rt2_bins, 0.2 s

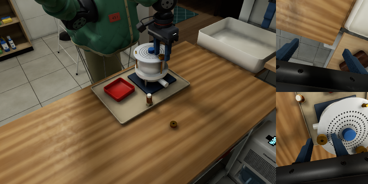R 624 -164 170, 0 0 -100, -100 8 0, 46. L 886 55 322, 0 0 -100, 0 100 0, 110. Camera 1071 -658 604, -56 46 -69, 67 75 -5

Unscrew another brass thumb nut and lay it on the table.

0 128 127 126 128 128 128 148 128 128 128 128 128 128 0
